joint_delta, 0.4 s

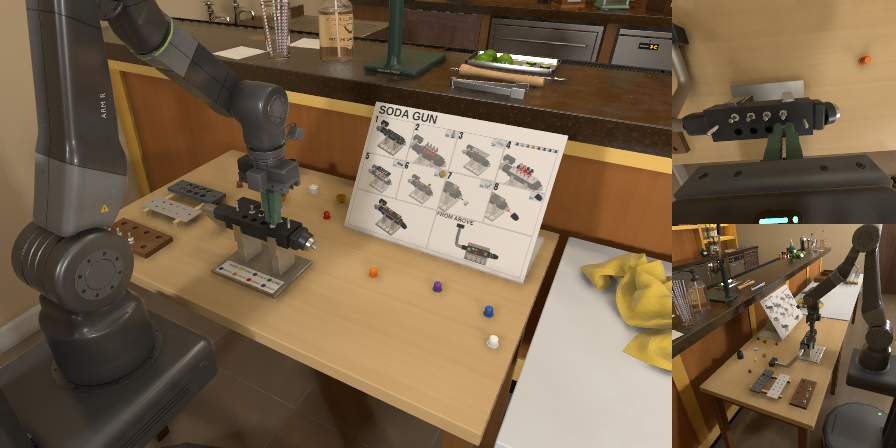R joints 1 23 110 0 47 -2, 413 -74 916, 0 0 -100, 0 -100 0, 4. Torso joints 428. Base. Camera -220 -609 1416, 72 44 -54, 51 -86 -2

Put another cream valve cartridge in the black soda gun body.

R501504502502494498496 B500500500
